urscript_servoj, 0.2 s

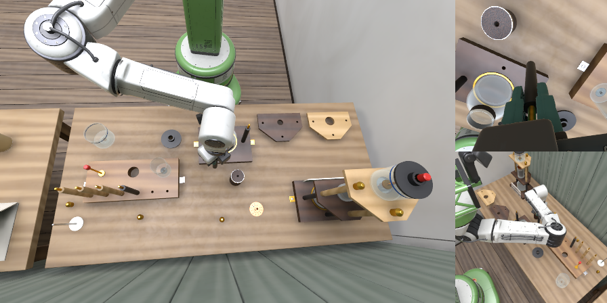R joints 34 81 -109 118 73 -78 42, 772 136 901, 0 0 -100, 70 -72 1, 17. Torso joints 471. Base. Camera 959 145 1541, -31 4 -95, -7 100 7
servoj([0.5990, 1.4192, -1.8944, 2.0540, 1.2754, -1.3657, 0.7406])
rq_move(210)
set_torso([0.471])
set_base([0.000, 0.000, 0.0000])

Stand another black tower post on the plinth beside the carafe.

servoj([0.5519, 1.3964, -1.9358, 2.1244, 1.2241, -1.3640, 0.7628])
rq_move(255)
